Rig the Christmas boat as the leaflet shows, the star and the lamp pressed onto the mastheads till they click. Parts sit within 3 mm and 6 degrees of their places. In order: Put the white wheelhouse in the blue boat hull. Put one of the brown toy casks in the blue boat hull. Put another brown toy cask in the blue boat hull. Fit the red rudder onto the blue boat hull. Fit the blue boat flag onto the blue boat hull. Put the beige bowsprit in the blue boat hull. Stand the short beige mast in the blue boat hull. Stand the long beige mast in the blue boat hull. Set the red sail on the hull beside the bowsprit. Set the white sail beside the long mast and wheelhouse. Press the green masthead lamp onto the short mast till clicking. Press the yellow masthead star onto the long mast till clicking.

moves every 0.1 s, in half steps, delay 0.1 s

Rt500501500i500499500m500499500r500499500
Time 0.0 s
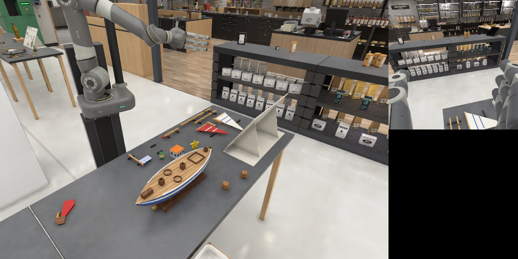C533 R501563585576516562562510422152t500408676i530590678m500590678r470590678e358512545

R499508493497496500500t500509500i500491500m500491500r500491500
R495522480490492499500t500512500i500488500m500488500r500488500
R495536466482486498500t500511499i500489499m500489499r500489499
R492546455477482500500t500508499i500490499m500490499r500490499
R491554450473480498500t500507500i500489500m500489500r500489500
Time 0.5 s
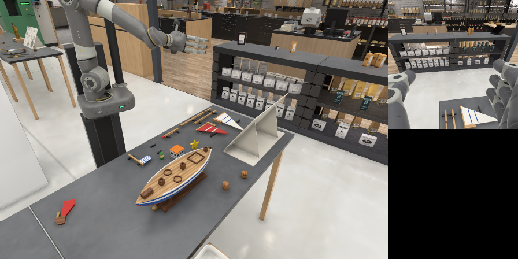C533 R500569580572522566568502426134t500420676i530577678m500577678r470577678e361512545

R489558449473478498500t500507500i500488500m500488500r500488500
R491558448472478500500t500507500i500488500m500488500r500488500
R491556448472478500500t500507500i500488500m500488500r500488500
R491556448472478500500t500508499i500488500m500488500r500488500
R491556448470478498500t500508499i500488500m500488500r500488500
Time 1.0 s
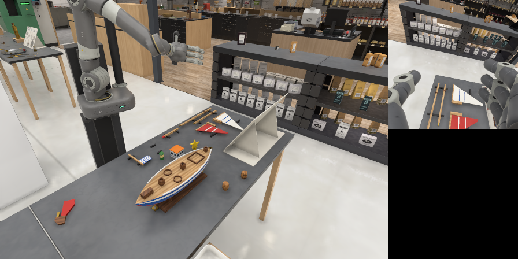C533 R497585566558539571581483444108t500429676i530560678m500560678r470560678e372512542

R489558449470478498500t500509499i500495500m500495500r500495500
R491558450472478500500t500510500i500495500m500495500r500495500
R491556450472478500500t500511500
R489556449472478500500t500511500
R489558449472478497500t500506500i500495500m500495500r500495500
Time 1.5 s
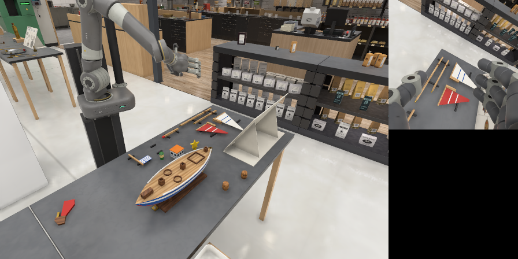C533 R494602551544558569590469469085t500442676i530551678m500551678r470551678e383514539

R491558450472478497500t500501500i500499500m500499500r500499500
R489556452472478500500t500505500i500497500m500497500r500497500
R489556452472478500500t500503500i500501500m500501500r500501500
R489558452470480498500
R491558450470480498500
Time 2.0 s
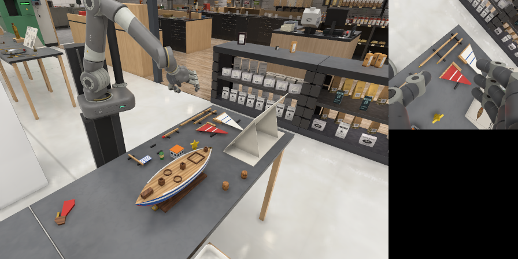C533 R491618537531574559593462498077t500448676i530548678m500548678r470548678e393516535

R489556452470478498500
R488556450470478498500i500501500m500501500
R488556450470480498500
R489558452470480498500e525508503
R488558453472480500500
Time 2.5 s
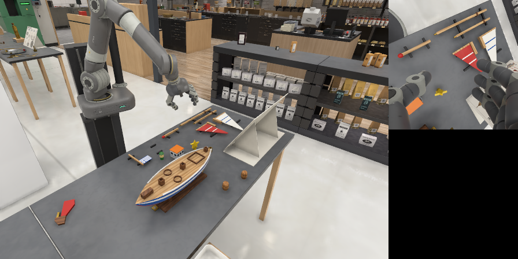C533 R487635523523588543589464527077t500448676i530549678m500549678r470549678e399519533

R488558453470478498500
R489556452470478498500
R488556453470480498500
R488558453470480498500
R488558453470478498500
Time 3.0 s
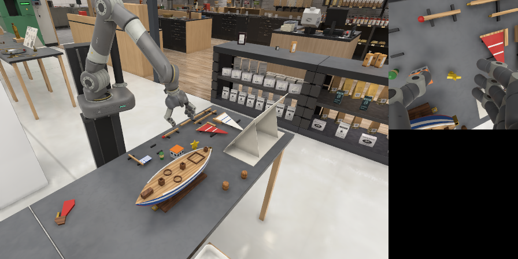C533 R484651509517596522580474554078t500448676i530549678m500549678r470549678e406522532

R486558452470478498500
R488558453470480496500
R488556456472480497500
R489552457473480498500
R490544465477484497500
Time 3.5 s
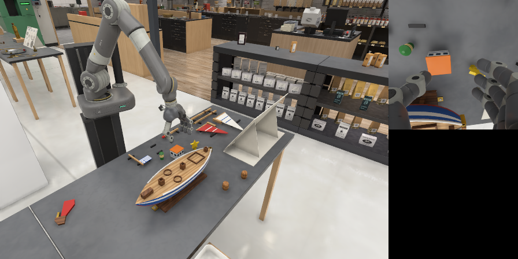C533 R481668495517599499566489575078t500448676i530549678m500549678r470549678e413525531

R493530476483490497500
R493516487490494499500
R497506497
hold
R500500500
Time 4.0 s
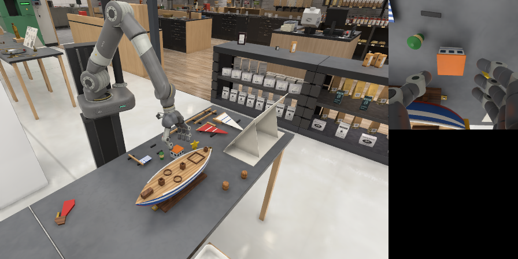C533 R480674490519598490560497580078t500448676i530549678m500549678r470549678e416528530

hold
R499514499
R494534497500502500500
R494544497e527522490
R496542499e526522492
R497536500e521518487
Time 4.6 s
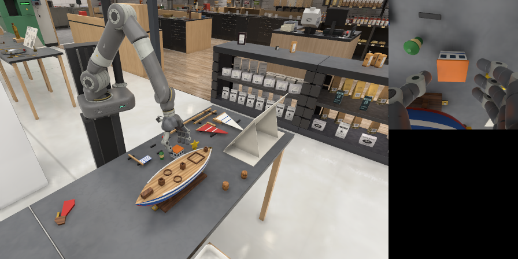C533 R479680490518598490561497579078t500448676i530549678m500549678r470549678e420531529

R497530500e516514485
R500520500e509510489
Re504504496
hold
Rt500501500i500499500m500499500r500499500
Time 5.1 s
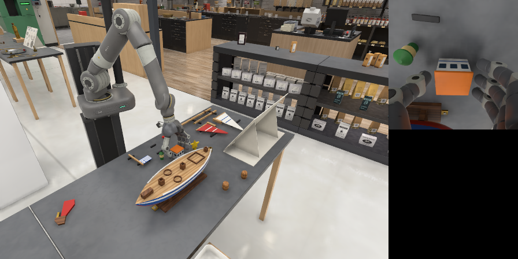C533 R479687490518598490561497580078t500448676i530549678m500549678r470549678e424534526

Rt500509500i500491500m500491500r500491500
Rt500512500i500488500m500488500r500488500
Rt500512500i500488500m500488500r500488500
Rt500512500i500489500m500489500r500489500
Rt500503500i500499500m500499500r500499500
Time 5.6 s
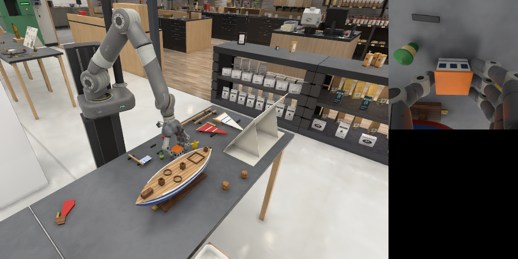C533 R478687490518598490560497580056t500459676i530538678m500538678r470538678e424534526

Rt500506498i500498499m500498499r500497499
Rt500510498i500497499m500496499r500495499
Rt500511498i500495499m500494499
Rt500511498i500493499m500492499r500493499
Rt500511498r500493499
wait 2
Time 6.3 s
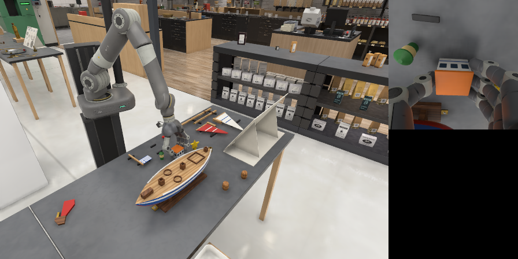C533 R478687490518598490561497580051t500462676i530535678m500536678r470535678e424534526

R500488500
R500474500
R499454501
R500438497
R510424482
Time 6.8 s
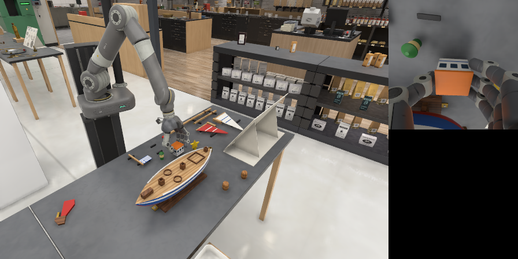C533 R479679490519598490561496580051t500462676i530535678m500536678r470535678e421531529

R524420465
R537428447499502501500
R546440432
R550452425500502500500
R553456420500504500500
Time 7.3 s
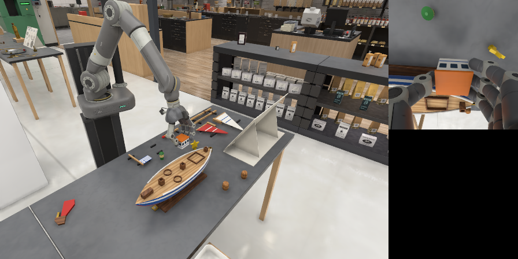C533 R488660477518598489561497579051t500462676i530535678m500536678r470535678e415527530

R553460420
R553464423500502500500e534532472
R552476427
R546492435499502499500
R526516461
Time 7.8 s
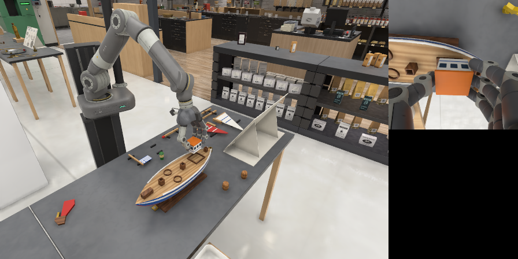C533 R502651455517598489563497578051t500462676i530535678m500536678r470535678e424535521

R507530487
R500522500
hold
hold
hold
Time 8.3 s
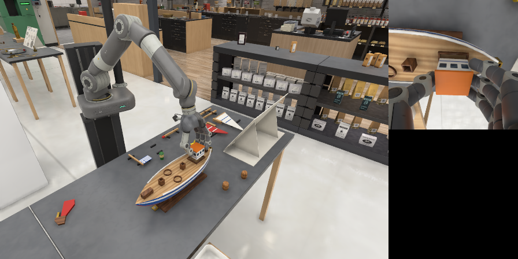C533 R504655452518598489564497577051t500462676i530535678m500536678r470535678e428540518

R497504500501500493500
R496508501504500487500
R494510500503500489500
R496508499501498493500
R497508500
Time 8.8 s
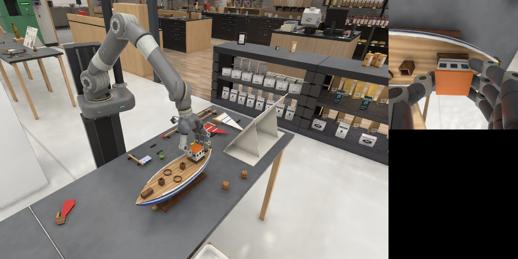C533 R504657452525596491563492577051t500462676i530535678m500536678r470535678e425538515

R496508501
R494506500501500501500
R496502499500500503500
R499502499500500506500
R501504501499500510500
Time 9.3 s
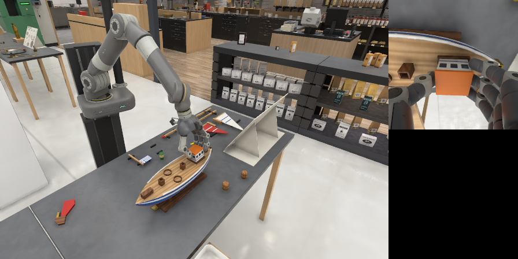C533 R503659452524597491562492578051t500462676i530535678m500536678r470535678e425539514

R503506500499502510500
R503506500499502510500
R503506500500500508500
R503506500
R503506500
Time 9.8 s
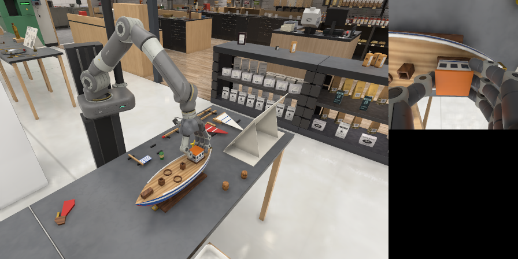C533 R504660452516598490563497577051t500462676i530535678m500536678r470535678e429542516

hold
hold
Rt500506499i500497500m500496500r500497500
Rt500501500i500500501m500499500r500500501
Rt500498500i500502500m500502500r500502500
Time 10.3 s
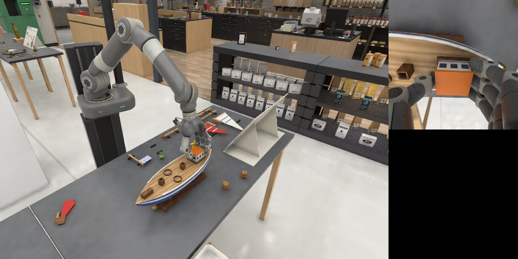C533 R504661452516598491563497577052t500462676i530535678m500537678r470535678e430543516

Rt500497500i500503500m500503500r500503500
Rt500496500i500504499m500504500r500504499
Rt500493500i500507500m500507500r500508500
R500498500m500505500
Rt500496500i500505500m500504500r500505500
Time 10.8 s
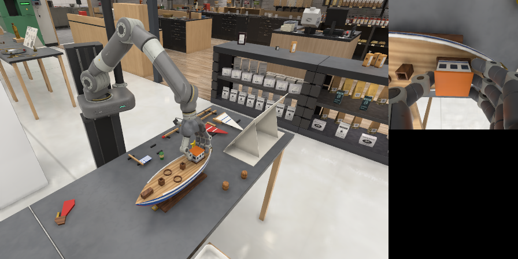C533 R504661452516598491563497577062t500456676i530541678m500542678r470541678e430543516

hold
hold
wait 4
R497484503
R494466503
R493456504
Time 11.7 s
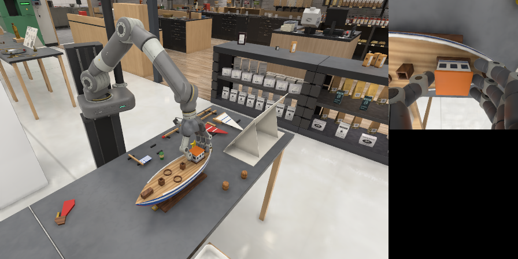C533 R504660452516598490563497577067t500454676i530545678m500544678r470545678e429542516

R491456506
R493464504e489486514
R494472503e494490511
R499486501
hold
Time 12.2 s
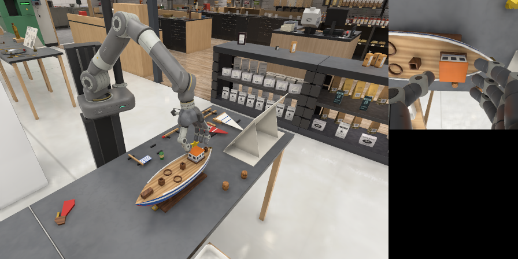C533 R502649454516598490563497577067t500454676i530545678m500544678r470545678e425537519

hold
hold
hold
R499500501 B501500500
R497500506 B503500500
R493500510 B506500500
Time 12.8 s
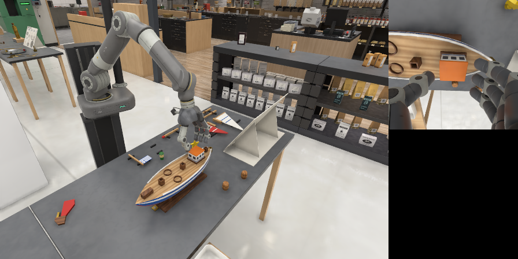C533 R502649453516598490563497577067t500454676i530545678m500544678r470545678e425537519

R490500513 B508500500
R490500515 B509500500
R489500520 B511500500
R486500523 B513500500
R486498523 B514500500
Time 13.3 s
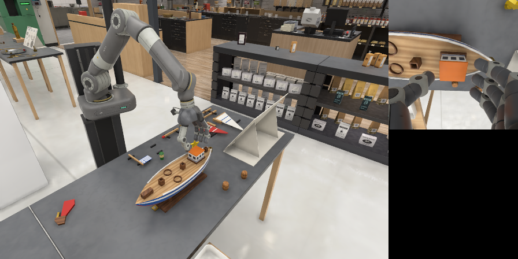C533 R502649454516598490563497577067t500454676i530545678m500544678r470545678e425534518

R483500522 B514500500
R483500525 B515500500
R484500527 B515500500
R484500524 B515500500
R483498522 B515500500
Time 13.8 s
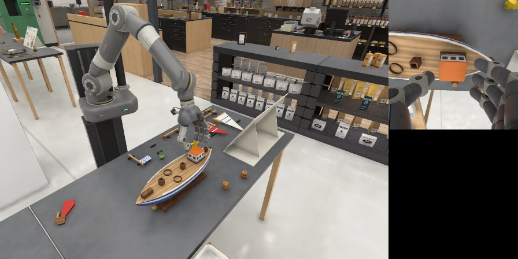C533 R502649454516598490563497577067t500454676i530545678m500544678r470545678e426530515

R484500524 B514500500
R487500521 B512500500
R487500518 B510500499
R489498514 B509500499
R493500510 B507500500
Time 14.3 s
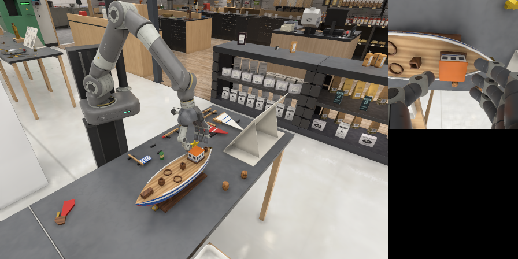C533 R502649454516598490563497577067t500454676i530545678m500544678r470545678e426527512

R496500507 B505500500
R497500506 B503500500
hold
hold
R524502499499500499500t500503500i500497500m500497500r500496500
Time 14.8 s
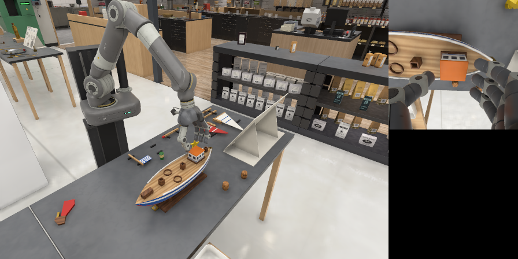C533 R502648453516598490563497577067t500454676i530545678m500544678r470545678e426526510

R550504496497500497500t500505500i500490500m500495500r500495500
R572506496497500494500r500495500
R588508495496500493500t500505500i500495500m500495500r500495500
R595508494496500493500t500505500i500497500m500495500r500495500
R600508494496500493500t500505500m500495500r500495500
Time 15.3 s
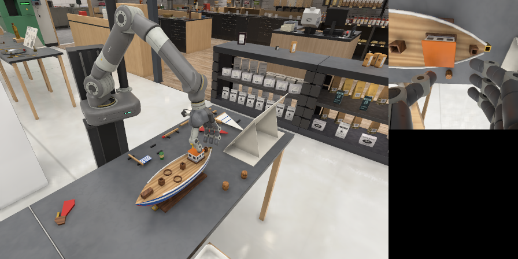C533 R517650452519597488564497577058t500458676i530536678m500540678r470540678e434532509

R599508492496500493500t500507499i500496499m500497499r500496499
R599508492494498491500t500502500i500499500m500498500r500498500e554552498
R598512494494500491500t500508498i500496499m500496499r500495499e552556499
R598518494496500490500t500499500i500501500m500499500r500499500e551564495
R592532494496500490500
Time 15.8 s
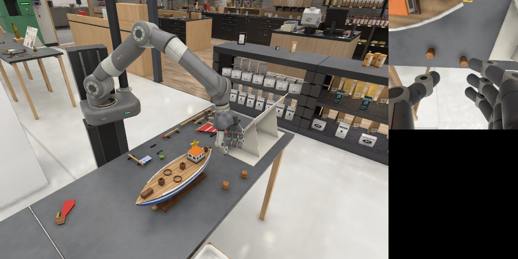C533 R545652450524596485563497577047t500464675i530534678m500535678r470534678e450547508

R581548493494500491500t500497501i500502501
R551566498
R521576499r500501500
R506562497
R500544497
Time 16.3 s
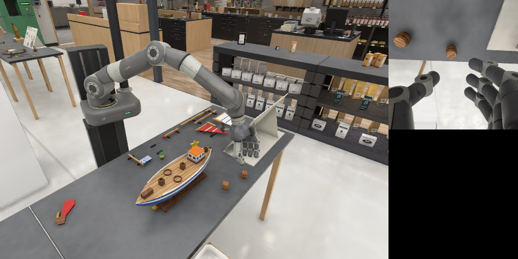C533 R562668450528594482563496577047t500463676i530535678m500534678r470534678e462566505

R497522500
R499506501
R500498500
hold
R500502500
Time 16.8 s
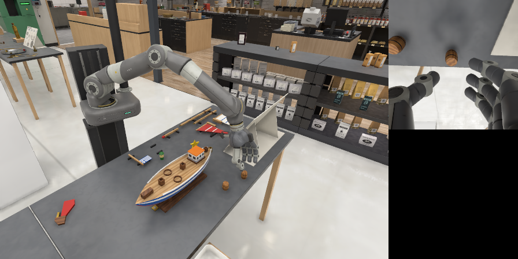C533 R562673449529594482563496578047t500463676i530535678m500534678r470534678e463568504

R500516497
R500534497
R500544497500500497500
R500542497
R500534497
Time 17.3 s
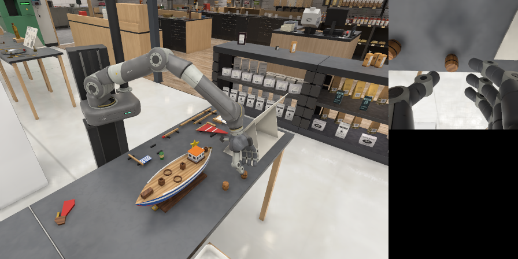C533 R563680449530594482563495578047t500463676i530535678m500534678r470534678e464571503

R500530500
R500526500
R500520500
hold
R500504500
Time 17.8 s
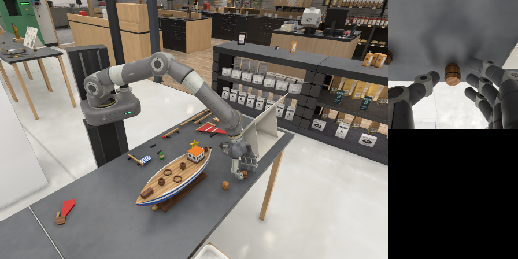C533 R563688449530594482563495578047t500463676i530535678m500534678r470534678e465576502

hold
Rt500504500i500496500m500497500r500496500
Rt500512500i500488500m500489500r500488500
Rt500512500i500488500
Rt500512500i500488500m500489500r500488500
Rt500502500i500498500m500499500r500499500
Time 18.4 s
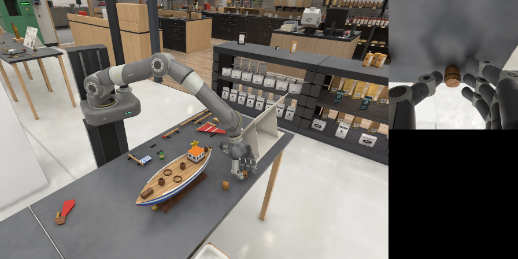C533 R563689449530594482563495578032t500471676i530527678m500526678r470526678e465576502

Rt500504498i500498499m500499499r500499499
Rt500506498i500499499m500497499r500499499
Rt500506498i500498499
Ri500497499m500495499
Rm500494499r500498500
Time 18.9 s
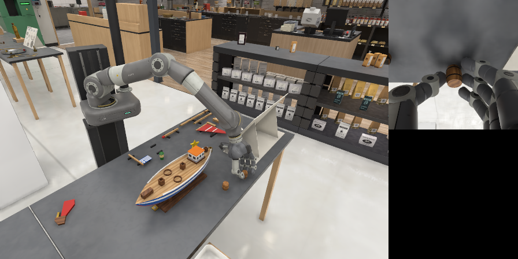C533 R563689449530594482563495578025t500476675i530522677m500525678r470521677e466576502

Rt500504499
R500498500t500505499m500493499r500498500
R499488499i500499500m500493498
R499472499t500506499
R500452500t500506498i500498500m500492498r500499500
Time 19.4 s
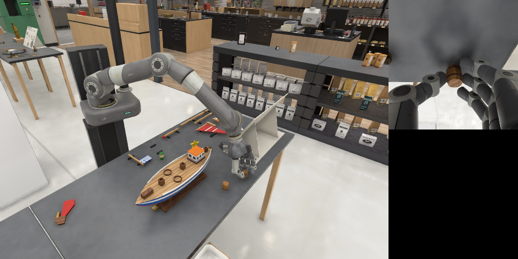C533 R563688449530594482563495578025t500477675i530520677m500525678r470519677e465575502

R494438500r500498500
R476428493500504500500t500507498i500498500m500491498e482448515
R453426481501512501500
R431436473501518501500m500490497
R415454465499522501500i500499500
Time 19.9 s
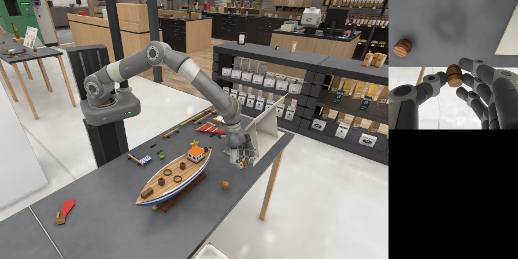C533 R557671447530594481566494575024t500478675i530517677m500525679r470517677e460563505

R408468464499524501500t500507498i500499500m500489497r500499500
R407474465501524501500
R407476463501524501500
R406476461500526503500
R405478464500526503500e469464514
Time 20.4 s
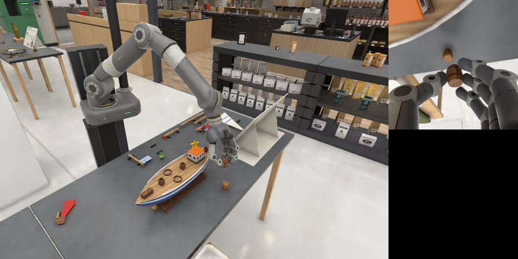C533 R533661437525593475581494559024t500478675i530516677m500525679r470516677e449546507

R405478464500524503500e470466513
R407476463501524501500e469468508
R406476461501526501500
R407478463500526503500
R408482464500524503500
